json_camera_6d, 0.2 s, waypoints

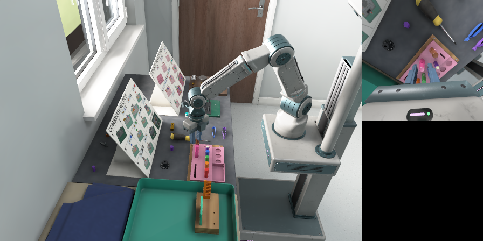R 65 85 1331, 0 79 61, 77 -39 51, 27. Base. Camera 1005, 0 -79 -61
{"arm": {"position": [0.065, 0.085, 1.331], "rotation": [-0.641, -0.471, 0.606, 0.767, -0.392, 0.508], "gripper": 0.027}, "base": [0.000, 0.000, 0.000]}

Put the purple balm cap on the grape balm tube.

{"arm": {"position": [0.016, 0.077, 1.357], "rotation": [-0.641, -0.471, 0.606, 0.767, -0.391, 0.508], "gripper": 0.027}, "base": [0.000, 0.000, 0.000]}
